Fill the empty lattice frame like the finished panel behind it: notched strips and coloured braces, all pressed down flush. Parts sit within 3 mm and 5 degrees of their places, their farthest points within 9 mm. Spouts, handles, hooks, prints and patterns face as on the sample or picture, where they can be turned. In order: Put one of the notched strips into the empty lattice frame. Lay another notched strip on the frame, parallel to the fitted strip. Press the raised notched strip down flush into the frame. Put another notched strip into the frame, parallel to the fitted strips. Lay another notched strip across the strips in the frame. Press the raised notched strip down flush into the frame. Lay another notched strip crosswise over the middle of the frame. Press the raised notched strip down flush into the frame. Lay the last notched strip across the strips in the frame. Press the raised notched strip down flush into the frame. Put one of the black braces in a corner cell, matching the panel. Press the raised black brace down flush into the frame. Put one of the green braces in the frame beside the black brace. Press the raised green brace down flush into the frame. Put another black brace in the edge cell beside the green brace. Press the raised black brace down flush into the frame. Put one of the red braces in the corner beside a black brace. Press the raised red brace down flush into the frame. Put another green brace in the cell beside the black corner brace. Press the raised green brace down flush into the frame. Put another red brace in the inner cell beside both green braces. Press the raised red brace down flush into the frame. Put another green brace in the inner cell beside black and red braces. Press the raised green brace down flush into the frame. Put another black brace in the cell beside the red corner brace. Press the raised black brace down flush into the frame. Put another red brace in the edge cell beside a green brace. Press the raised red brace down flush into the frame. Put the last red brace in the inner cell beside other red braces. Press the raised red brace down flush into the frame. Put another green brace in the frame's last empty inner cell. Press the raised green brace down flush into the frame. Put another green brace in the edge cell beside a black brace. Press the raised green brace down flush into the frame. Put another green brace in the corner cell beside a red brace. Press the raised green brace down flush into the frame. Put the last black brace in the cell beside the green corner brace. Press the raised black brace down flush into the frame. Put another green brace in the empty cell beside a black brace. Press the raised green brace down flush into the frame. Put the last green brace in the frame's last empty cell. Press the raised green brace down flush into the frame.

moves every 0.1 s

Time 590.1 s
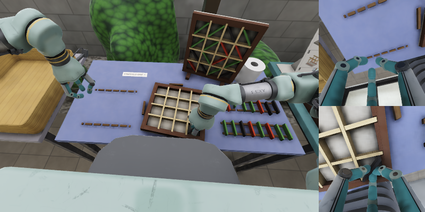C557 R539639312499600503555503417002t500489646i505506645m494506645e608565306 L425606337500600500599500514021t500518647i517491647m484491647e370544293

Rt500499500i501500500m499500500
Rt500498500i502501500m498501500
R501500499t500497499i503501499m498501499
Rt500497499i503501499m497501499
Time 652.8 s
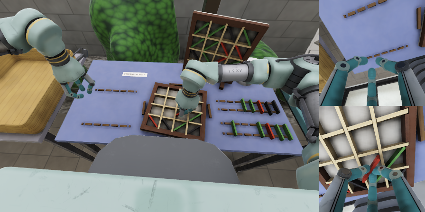C557 R527635330499600502553502415002t500488646i505505644m495505644e595564314 L425606337500600500599500514021t500518647i517491647m484491647e370544293

hold
hold
R501503499501500500500
R501506499
R501508499
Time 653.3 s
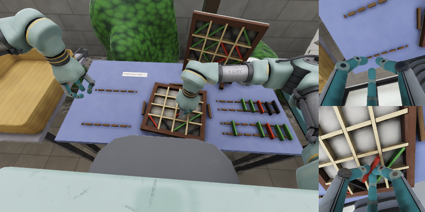C557 R527636330499600502553502415002t500488646i505505644m495505644e595564314 L425606337500600500599500514021t500518647i517491647m484491647e370544293

R501507499501500501500
R501506499
R501506498
R501506499
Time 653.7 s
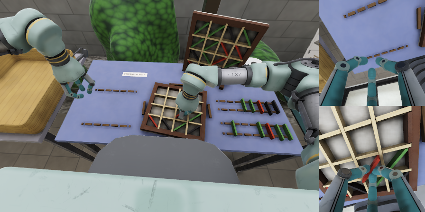C557 R527638330498600503553503415002t500488646i505505644m495505644e595566314 L425606337500600500599500514021t500518647i517491647m484491647e370544293

R501506499
R501505499
hold
hold
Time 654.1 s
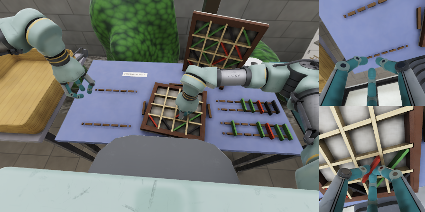C557 R527639331498600503553504415001t500489646i505506644m495506644e596567314 L425606337500600500599500514021t500518647i517491647m484491647e370544293

R501501499
R501499499t500520489i479485483m520486484
R501498499t500507496i492495495m507495495
Rt500499500i501500500m499500500
Rt500498500i502501500m498501500
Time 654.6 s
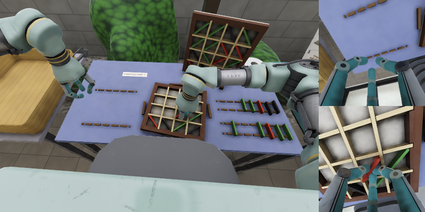C557 R527639330498600503553503415005t500487646i506507645m493507644e595567314 L425606337500600500599500514021t500518647i517491647m484491647e370544293

Rt500497500i503501500m498501500
Rt500496500i503501500m497501500
Rt500494500i509503501m493503501
Rt500496500i511503501m491503502
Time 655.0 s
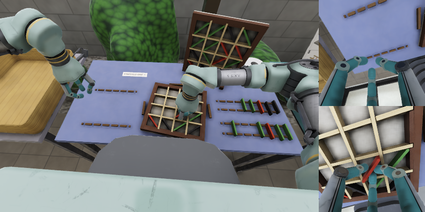C557 R527639330498600503553503415015t500481646i511509646m489509645e595567314 L425606337500600500599500514021t500518647i517491647m484491647e370544293

Ri508502501m493502502
hold
hold
R501495498
R502492498
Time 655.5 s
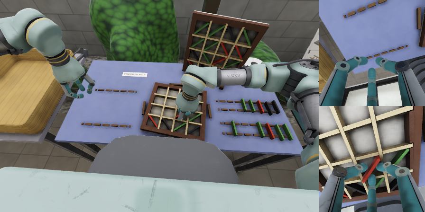C557 R527639330498600503553503415023t500481646i517510646m483510646e595567314 L425606337500600500599500514021t500518647i517491647m484491647e370544293

R502488498
R501487499
R498488502m499500500
R496490504
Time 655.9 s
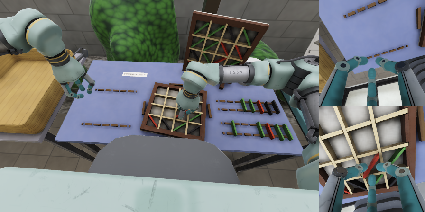C557 R527635331498600503553503415023t500480646i517510646m483510646e596564314 L424606337500600500599500514021t500518647i517491647m484491647e370544293

R495495507499500499500
R495500507
R497506505
R499510502
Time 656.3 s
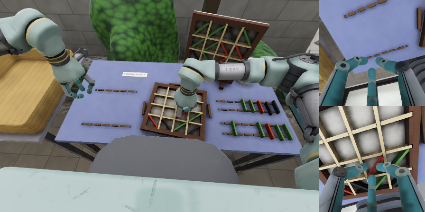C557 R525636333499600502553502415024t500480646i517510646m483510646e593564315 L425606337500600500599500514021t500518647i517491647m484491647e370544293

R500512500
R501514499
R501517499i500500501
R501518500
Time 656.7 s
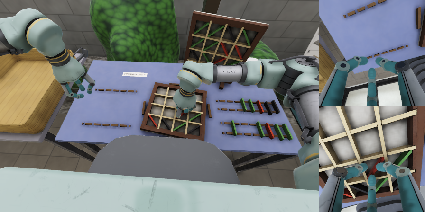C557 R525639334499600502553502415023t500480646i517510646m483510646e593566316 L425606337500600500599500514021t500518647i517491647m484491647e370544293

R501515500m500500502
R501512499i500500502
Rm499500502
hold
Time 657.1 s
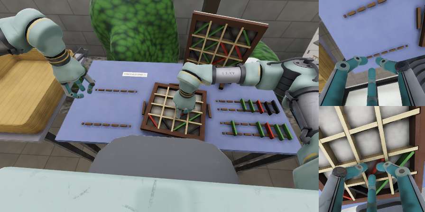C557 R525640334499600502553502415023t500480646i517510646m483510646e592567316 L425606338500600500599500514021t500518647i517491647m484491647e370544294

Rm499500502
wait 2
Rm498500502
hold
R501506499i500501502
R501500499
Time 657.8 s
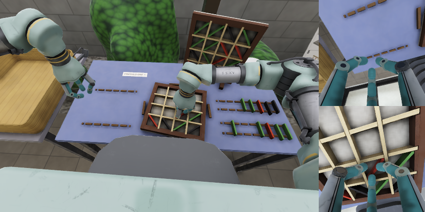C557 R525640334499600502553502415023t500480646i517510647m483510646e592567316 L425606338500600500599500514021t500518647i517491647m484491647e370544294

R503490498500499500500
R507479497500497501500i499500501m499500501
R517474494500493501500t500502499i496498498m504498498
R530477490501487500500t500501501i499499499m502499499
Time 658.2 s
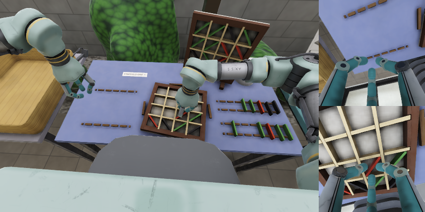C557 R528634332499600501557502418021t500481646i515509647m484509647e595563314 L425606337500600499599500514021t500518647i517491647m484491647e370544292

R543486486500481500500
R554493484500477500500t500500501
R559497482499475500500
R561498482499473499500
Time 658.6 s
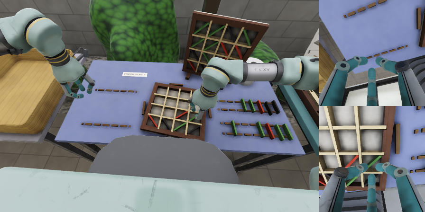C557 R545632328499600501575502434021t500481647i516509647m484509647e608558307 L425606337500600500599500514021t500518647i517491647m484491647e370544293

R561499481499473499500
R561500481500472499500
R562502481500473499500
R562505482500473499500
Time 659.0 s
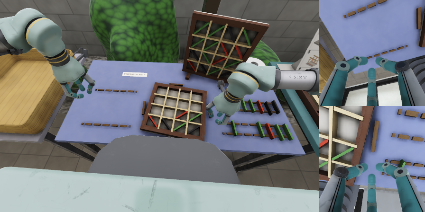C557 R564632322500600501592501461021t500481647i516509647m484509647e623553293 L424606337500600500599500514021t500518647i517491647m484491647e370544293

R560509482500473499500
R558512483499474500500
R549512485500478500500
R537510489500483500500
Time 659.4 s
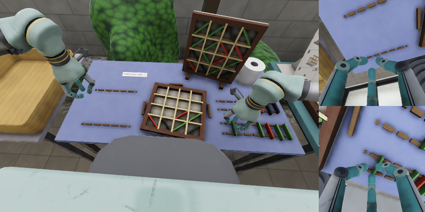C557 R582636317499600500599501487021t500481647i516509647m484509647e634552278 L424606337500600500599500514021t500518647i517491647m484491647e369544293

R522506492500489499500
hold
hold
hold
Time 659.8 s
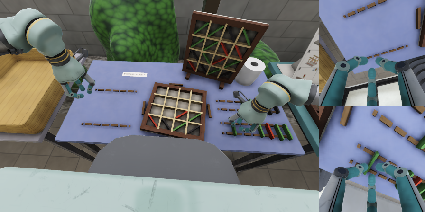C557 R586637316500600500600500494021t500481647i516509647m484509647e636552273 L424606337500600500599500514021t500518647i517491647m484491647e369544293

R500499499
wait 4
R499499499
hold
hold
hold
R500504499
R500508499500501500500
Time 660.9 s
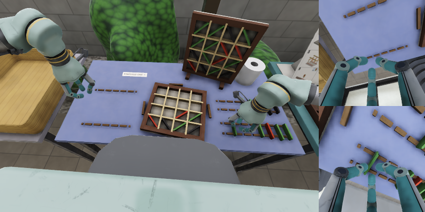C557 R586638316500600500600500494021t500481647i516509647m484509647e636552274 L424606337500600500599500514021t500518647i517491647m484491647e369544293

R500513499
R499515499e497506506
R499513499e498504505
R500510499e497502506
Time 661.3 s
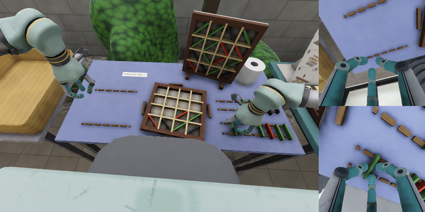C557 R586643316500600500600500494021t500481647i516509647m484509647e635554275 L424606337500600500599500514021t500518647i517491647m484491647e369544293

hold
R500502499
hold
Rt500505500i496497500m504498500
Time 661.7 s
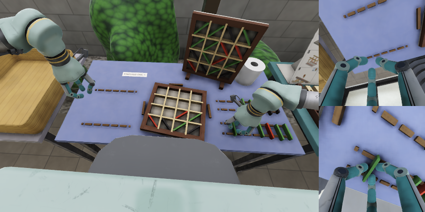C557 R586644316500600500600500493021t500481647i516509647m484509647e635554276 L424606337500600500599500514021t500518647i517491647m484491647e369544293

R500499499t500506500i495497500m505498500
Rm505498500
Rt500506500i495497500m505497500
Rt500501499i499499499m505497499
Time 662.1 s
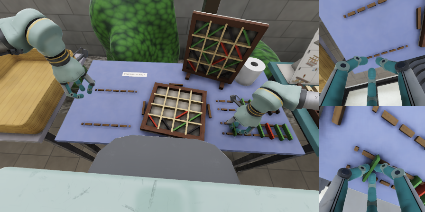C557 R586644316500600500600500493011t500487647i512507647m489507647e635554276 L424606337500600500599500514021t500518647i517491647m484491647e369544293

Rt500500499m505496499
Rm506496499
Rt500507497i493495497m505496497
Rt500518491i481489488m517489487
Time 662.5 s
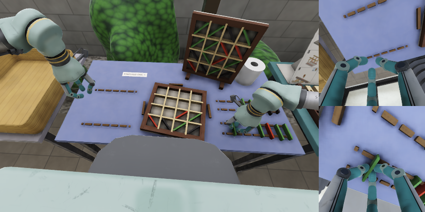C557 R586644316500600500600500493008t500486647i510506646m493506647e635554275 L424606337500600500599500514021t500518647i517491647m484491647e369544293

Rt500527484i471483477m527483475
Rt500528482i472482475m528481473
Rm527482474
hold
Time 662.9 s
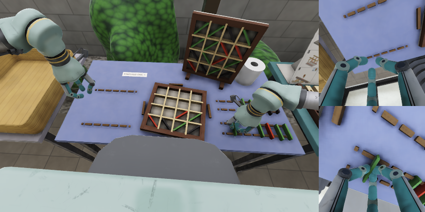C557 R586644316500600500600500493002t500488646i506505644m496505645e635554275 L424606337500600500599500514021t500518647i517491647m484491647e369544293

hold
R500493499
R500485499
R499474500
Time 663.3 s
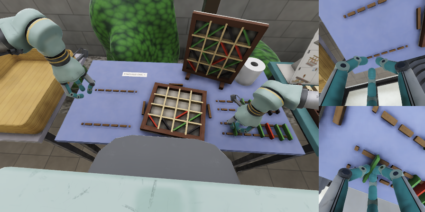C557 R586643316500600500600500493002t500488646i506505644m496505645e635553275 L424606337500600500599500514021t500518647i517491647m484491647e369544293

R496468500500499501500
R486469503500497501500
R473476506500494500500m526482475
R457486511500490500500
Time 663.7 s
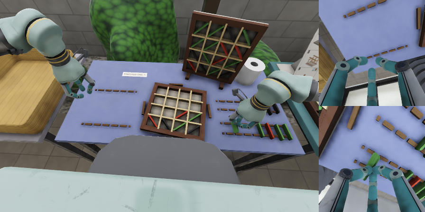C557 R583634317499600500600501496000t500494643i506506645m496506645e635550276 L424606337500600500599500514021t500518647i517491647m484491647e369544293

R444493514500487500500t500517490i477484480m522484480
R437497515500485501500t500517489i476486480m524485479
R433498516500485501500i475486479m524485478
R433499516500485501500t500497503i501501502m499500502
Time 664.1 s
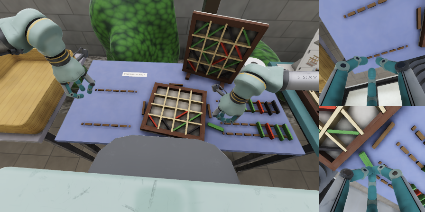C557 R564632322499600500599501512000t500494643i506503644m496504644e624550293 L424606337500600500599500514021t500518647i517491647m484491647e370544293

R432499516500485501500t500498503i499500502m500499502
R433499516500485501500t500500503
R433499516500485501500t500503501i496498500m503498500
R433501516500485501500t500503498i495497497m505496497
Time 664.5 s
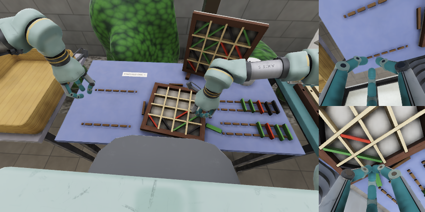C557 R542632327499600499596501528000t500492647i507504647m493504648e607551309 L424606337500600500599500514021t500518647i517491647m484491647e370544293

R445502513500487501500t500504498i494496497m507495497
R466502508t500505497i493496496m507495496
R486500503t500505498i494497497
hold
